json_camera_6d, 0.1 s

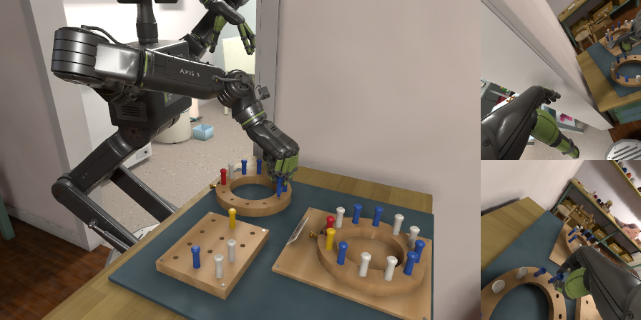R 88 44 750, 1 91 41, 86 20 -47, 0, tips 15 36 124, 16 58 125, 7 44 63, -10 42 57, -22 41 51. L -29 -331 1007, 0 90 43, -96 -12 24, 96, tips 15 12 123, 21 -106 124, 4 -106 125, -13 -107 122, -28 -104 102. Camera 441, 0 -90 -43
{"right": {"position": [0.088, 0.044, 0.750], "rotation": [0.511, -0.358, 0.782, 0.860, 0.200, -0.470], "gripper": 0.000, "thumb": [0.015, 0.036, 0.124], "index": [0.016, 0.058, 0.125], "middle": [0.007, 0.044, 0.063], "ring": [-0.010, 0.042, 0.057], "little": [-0.022, 0.041, 0.051]}, "left": {"position": [-0.029, -0.331, 1.007], "rotation": [-0.263, 0.414, -0.871, -0.965, -0.117, 0.236], "gripper": 0.096, "thumb": [0.015, 0.012, 0.123], "index": [0.021, -0.106, 0.124], "middle": [0.004, -0.106, 0.125], "ring": [-0.013, -0.107, 0.122], "little": [-0.028, -0.104, 0.102]}}

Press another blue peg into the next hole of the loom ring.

{"right": {"position": [0.088, 0.044, 0.750], "rotation": [0.511, -0.358, 0.782, 0.860, 0.199, -0.470], "gripper": 0.000, "thumb": [0.017, 0.043, 0.122], "index": [0.017, 0.050, 0.122], "middle": [0.007, 0.045, 0.062], "ring": [-0.010, 0.043, 0.056], "little": [-0.021, 0.041, 0.052]}, "left": {"position": [-0.028, -0.332, 1.007], "rotation": [-0.263, 0.413, -0.872, -0.965, -0.116, 0.236], "gripper": 0.096, "thumb": [0.015, 0.012, 0.123], "index": [0.021, -0.106, 0.124], "middle": [0.004, -0.106, 0.125], "ring": [-0.013, -0.107, 0.122], "little": [-0.028, -0.104, 0.102]}}
